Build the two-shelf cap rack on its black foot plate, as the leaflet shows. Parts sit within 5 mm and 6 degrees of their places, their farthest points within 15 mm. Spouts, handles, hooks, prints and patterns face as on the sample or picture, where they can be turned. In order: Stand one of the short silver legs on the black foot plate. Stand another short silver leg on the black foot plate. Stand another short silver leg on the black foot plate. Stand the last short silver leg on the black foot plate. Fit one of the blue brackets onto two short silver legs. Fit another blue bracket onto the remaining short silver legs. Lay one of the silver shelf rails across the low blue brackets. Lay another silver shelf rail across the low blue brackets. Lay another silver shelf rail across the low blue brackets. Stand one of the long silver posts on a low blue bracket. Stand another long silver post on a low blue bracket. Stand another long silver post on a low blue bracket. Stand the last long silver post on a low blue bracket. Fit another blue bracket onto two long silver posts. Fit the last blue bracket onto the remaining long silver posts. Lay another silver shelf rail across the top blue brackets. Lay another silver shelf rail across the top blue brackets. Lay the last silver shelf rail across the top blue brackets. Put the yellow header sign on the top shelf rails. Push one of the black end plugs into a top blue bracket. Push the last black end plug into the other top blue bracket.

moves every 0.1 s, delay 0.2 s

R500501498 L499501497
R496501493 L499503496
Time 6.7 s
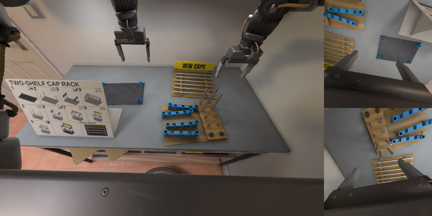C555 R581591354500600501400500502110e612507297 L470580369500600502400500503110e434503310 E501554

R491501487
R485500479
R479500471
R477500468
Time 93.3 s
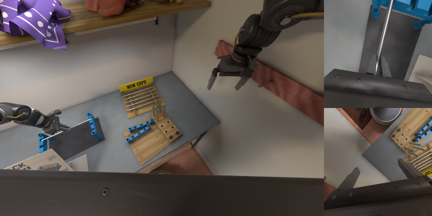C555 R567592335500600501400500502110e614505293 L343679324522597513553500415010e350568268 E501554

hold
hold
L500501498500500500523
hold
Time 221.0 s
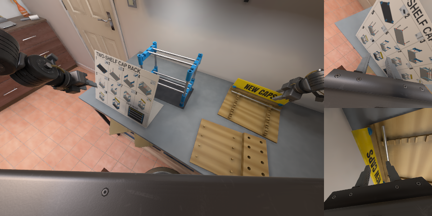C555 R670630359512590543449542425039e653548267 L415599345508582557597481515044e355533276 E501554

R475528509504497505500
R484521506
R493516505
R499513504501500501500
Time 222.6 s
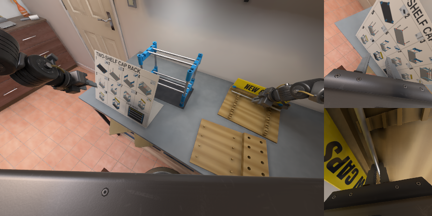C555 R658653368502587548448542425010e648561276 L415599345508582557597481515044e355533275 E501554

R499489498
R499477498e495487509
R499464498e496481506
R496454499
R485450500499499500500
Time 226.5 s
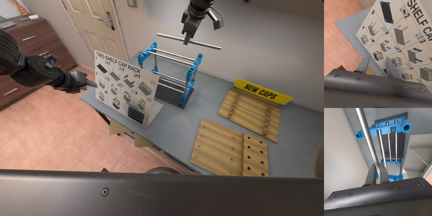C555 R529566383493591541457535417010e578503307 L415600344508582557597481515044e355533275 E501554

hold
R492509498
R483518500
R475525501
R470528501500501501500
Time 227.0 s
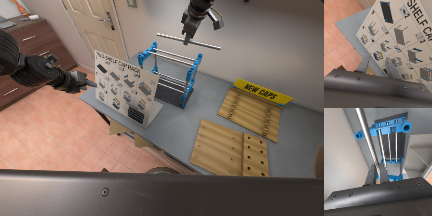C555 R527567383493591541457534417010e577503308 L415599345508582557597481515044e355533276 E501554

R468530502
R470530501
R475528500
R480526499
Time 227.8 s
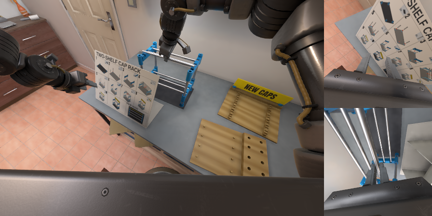C555 R507588385493591541456534417010e560517315 L415600344508582557597481515044e355533275 E501554

R501512497
R501512498
R500505498
R500503497
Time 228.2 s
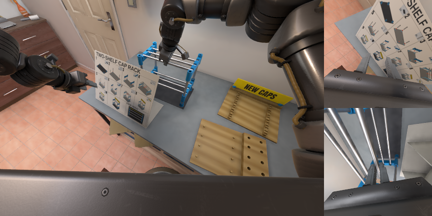C555 R506595385492591541456534417010e560520317 L415600345508582557597481515044e355533276 E501554

R500502498
hold
hold
R500500497
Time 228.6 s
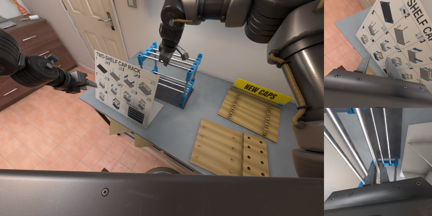C555 R506595385492591542456534417010e560520317 L415600344508582557597481515044e355533276 E501554

R500500497500500500500
R501500498
hold
R501501497500500500523
hold
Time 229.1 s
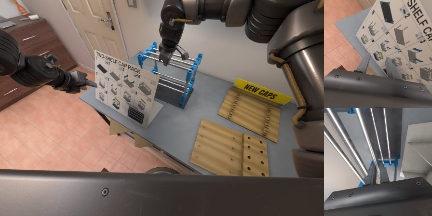C555 R506595385492591542456534417010e560520317 L415600344508582557597481515044e355533275 E501554

hold
hold
R500500498
hold
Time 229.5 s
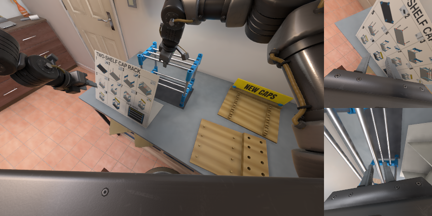C555 R506595385492591542456534417033e560520317 L415600344508582557597481515044e355533275 E501554

hold
R499497495
R498490493 L500500498
R499481493 L493495499503498500500
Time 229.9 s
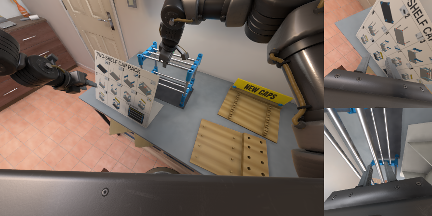C555 R506595385492591542456534417033e560520317 L415600344508582557597481515044e355533275 E501554

R500475494 L484487499506497499500
R505474483 L474478500510495499500
R512479466 L465471502513492499500
R520489451e532488494 L459465502516491499500
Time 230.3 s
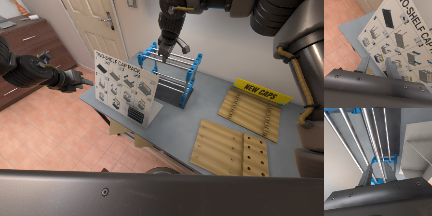C555 R506586383492591542456534417033e560516314 L410596345507578562596479516044e353534272 E501554

R525499443e535484490 L456462502517490500500
R527504438e534484488 L454461502518490501500
R526506436e532489489 L453461503518490501500
R523506440e528495491 L452462503518490501500
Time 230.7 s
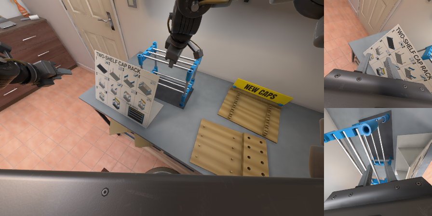C555 R514582363492590542456535417033e573507310 L392581347497562579593474524044e345542255 E501554

R521505446e522496492 L453462502517490502500
R517504458e514494491 L457464501516491503500
R512503471e507491491 L463468501514492503500
R505503483e503496496 L472476500511494502500
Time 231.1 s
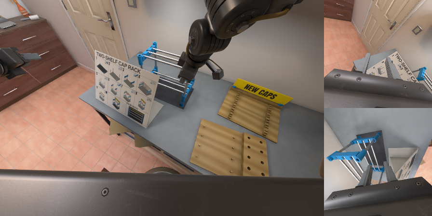C555 R524583342492590542456535417033e586501304 L374566348486542589591469529044e342552240 E501554

Re501502502 L481484500507496501500
R500501498 L491493499504498501500
L498497499
hold
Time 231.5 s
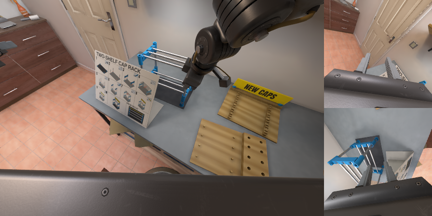C555 R527584334492591542456534417033e588496300 L360555349476527593589467532044e342557233 E501554

hold
hold
R499501498
R499501498 L501500499
R499501498
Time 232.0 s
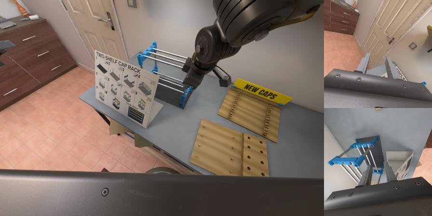C555 R527584334492591542456534417033e588496300 L360555349475526593589467532044e341557233 E501554

hold
hold
R499500498 B500500499
B500500495
B500500488
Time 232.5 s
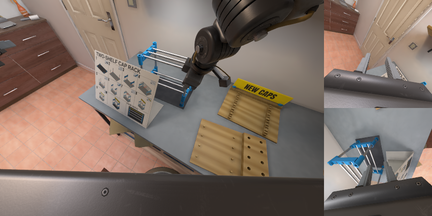C555 R527584334492591542456534417033e587496300 L360555349475526593589467532044e341557233 E501554

L502499499 B500500481
B500500474
R501501498 B500500468
L502500499 B500500462
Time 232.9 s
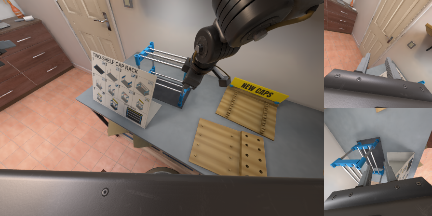C555 R527584334493591542456534417033e588496300 L360555349476526594589467532044e342557233 E501554

B500500456
B500500450
B500500444
R501501498 L502499499 B500500440
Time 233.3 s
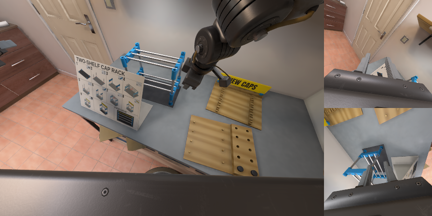C555 R527584334493591542456534417033e587496300 L360555349475526593589467532044e342557233 E501554

R501501498500501500500 B500500435
B499500433
R500500497 B499500428
B500500423
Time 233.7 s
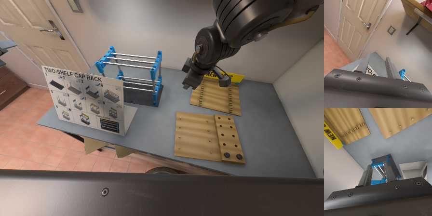C555 R527584334493591542456534417033e590496298 L361555350476526593589467532044e342557237 E501554

L502499498 B500500420
B501500418
B501500416
R500500497 B500500415
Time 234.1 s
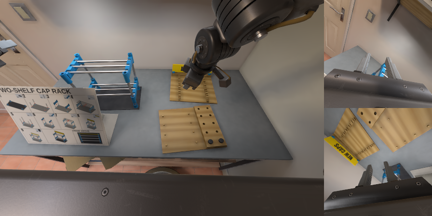C555 R527584334493591542455534418033e588496300 L361555350475526593589467532044e342557234 E501554

B500500416
B500500415
B498500412
B499500414
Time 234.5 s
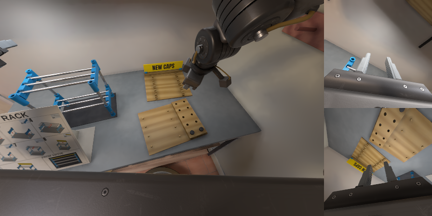C555 R527584334493591541455534417033e590496297 L361555350475526593589467532044e342556238 E501554

B500500419
B501500421
B500500423
B500500427
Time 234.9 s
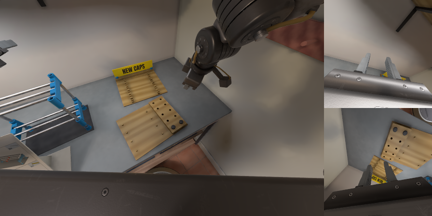C555 R527584334493591542455534418033e587496300 L361555350475526593589467532044e341556234 E501554

B501500431
B501500435
R501501499 B500500440
L503500499 B500500445
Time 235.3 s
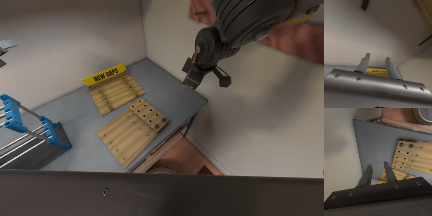C555 R527584334493591541455534417033e590496298 L361555350475526593589467532044e342556238 E501554

L503499498 B500500451
B500500457
L505498499 B500500462
R503502500 B500500468
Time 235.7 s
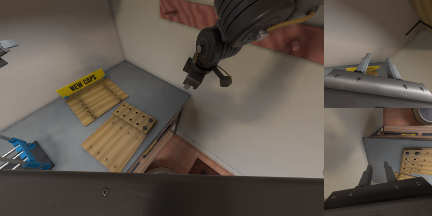C555 R528584335493591542455534417033e593497300 L362555351475526593589467532044e344556239 E501554

B500500475
L505499499 B500500482
R503501500 L505499498 B500500488
hold
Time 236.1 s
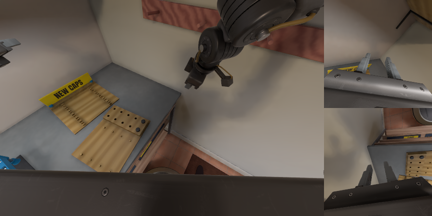C555 R531584337493591542455534418033e596498303 L364555352475525594589467532044e346554240 E501554

hold
hold
R502501499 L499508504497505502496
L492520509494512503500
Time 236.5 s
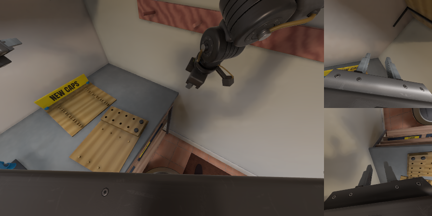C555 R532584337493591542455534418033e598499304 L365555352475525594589467532044e347553241 E501554

L483532512492519505500
L477541514491525506500
L471547516490528508500
L470549516491529510500
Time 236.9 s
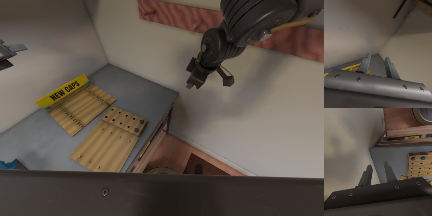C555 R532584337493591542455534418033e599499304 L362563357489532594594473520040e347557237 E501554

L470550516491530511500
L471549516492530511500
L476543516494527511500
R505502501 L481536513496523511500
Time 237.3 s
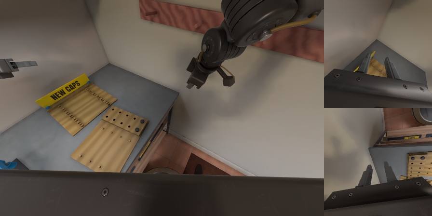C554 R533584338493591542455535418033e601499305 L349585365523547585597487481040e350555243 E501554

L486527508498517508500
L490518503499512506500
L496509499499506503500
hold
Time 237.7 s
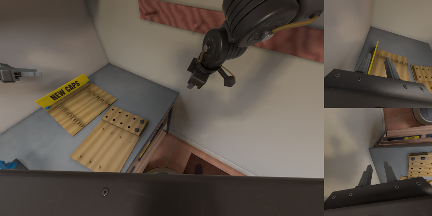C555 R533585338493591541455534418033e601500304 L339600370542556571587497451040e354549267 E501554

hold
hold
L503509497500499500492
L503520497
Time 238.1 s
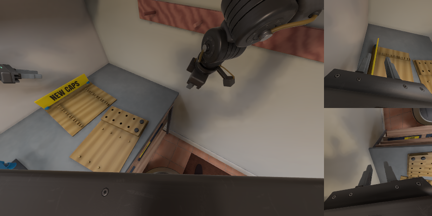C555 R532584337493591541455534418033e599499304 L336603371546559567583500444040e355549272 E501554

L503531496
L503538496
L504540496
L505536497
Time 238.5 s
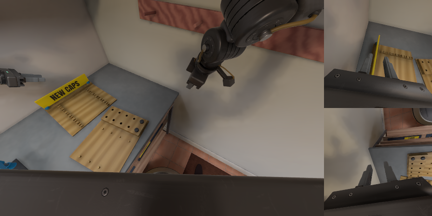C555 R532584337493591542455534418033e599499304 L336612371545559567583500444032e356553273 E501554

L506530497
R504501501 L507523498
L507517498
L506512497
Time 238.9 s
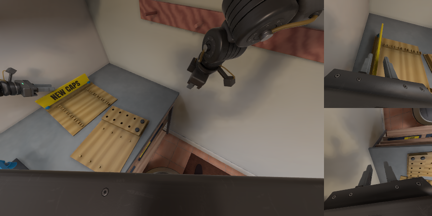C555 R533584338493591542455534418033e601500305 L336629371546559567583500444032e358563276 E501554

L507506497
hold
hold
L506495497501500500468
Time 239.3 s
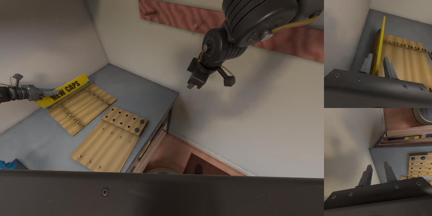C555 R533584338493591541455534418033e601500305 L336636370545559567583500444032e359568277 E501554

hold
L508496497
L509496497500500500500
hold
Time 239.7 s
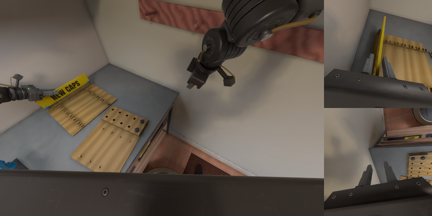C555 R533584338493591542455534418033e601499305 L335636371545558567583500444018e360569278 E501554

hold
hold
hold
L509486499
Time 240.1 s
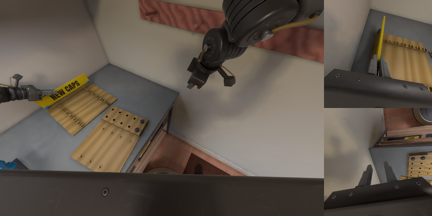C555 R533584338493591542455534418033e601500305 L335636370545559567583500445007e359568277 E501554

L510476498
L512470495
L515471490
L523482478501500499500
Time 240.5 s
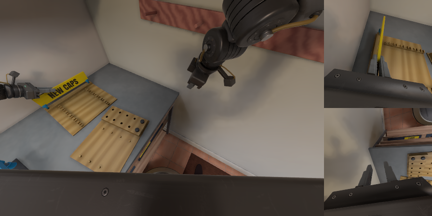C555 R533584338493591541455534418033e601500305 L336630370545559567583500445007e358565276 E501554

L530493465
L534498457500499500500
L537499453
L539499451
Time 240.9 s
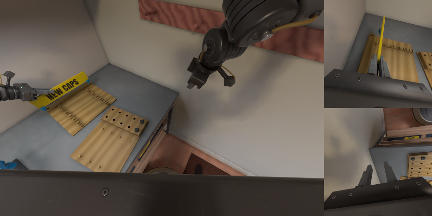C555 R533584338493591541455534417033e601500304 L343625362545559568583501445007e352558259 E501554

L540500452
L538500457
L534500461
L526500470e502501476
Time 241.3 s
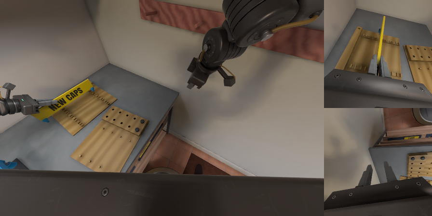C554 R533584338493591542455534418033e601500305 L359624342543559568584501445007e349557235 E501554

L518500480e502503485
L510501490
hold
hold
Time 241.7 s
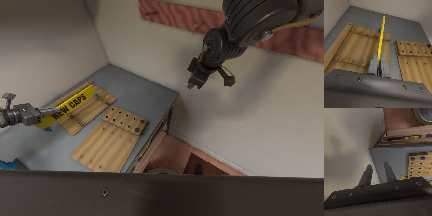C554 R533584338493591542455534418033e601500305 L370624329544559568584501445007e350557222 E501554

hold
hold
R502498500 L502496500
R502493500e474486504 L502491500e499493505
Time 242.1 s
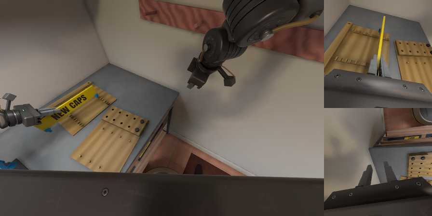C555 R533584338493591542455534418033e601500305 L371624328544559568583500445007e350557221 E501554

R502487500e474479505 L503485500e499485505
R502481500e474474505 L503480500e499481505
R502477500e474471503 L503476500e499480504
R502475500e475470502 L502474500e500479503
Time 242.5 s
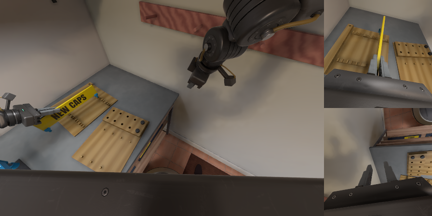C555 R534584338493591542455534418033e602500305 L371624328544559568584500445007e350558221 E501554

R502478500e474472503 L502477499e499479504
R502480500e474473504 L502479499e499480504
R503481500e473473504 L503479500e499481504
R503480500e473473504 L503478501e499480505
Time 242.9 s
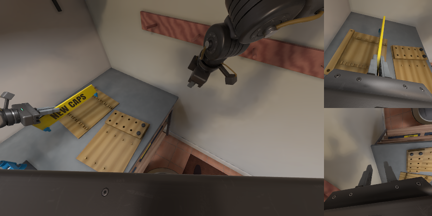C555 R534583338493591542455534418033e602500304 L371623328544559568584500445007e350558221 E501554

R502481500e473474505 L503480500e499481505
R502481500e472474505 L503481500e499481505
R502481501e472474505 L502480500e499481505
R502482501e472474505 L502481500e499481505
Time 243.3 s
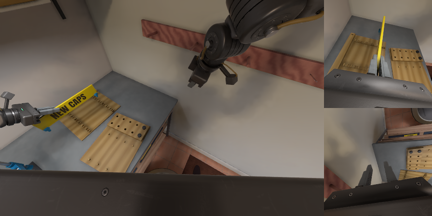C555 R534583338493591542455534418033e602500304 L371623328544559568584500445007e350558221 E501554

R502481500e472474505 L502480500e499481505
R502481500e472474505 L503480500e499481505
R503481500e472473505 L503480499e499481504
R503482500e471473506 L503481499e499480505
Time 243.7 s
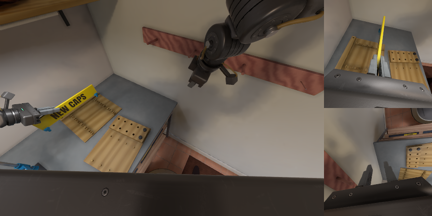C555 R534582338493591542455534418033e603500304 L371623328544559568584501445007e351558221 E501554

R502486500e470475508 L503485500e499479507
R502492501e470482507 L502491500e499487507
hold
hold
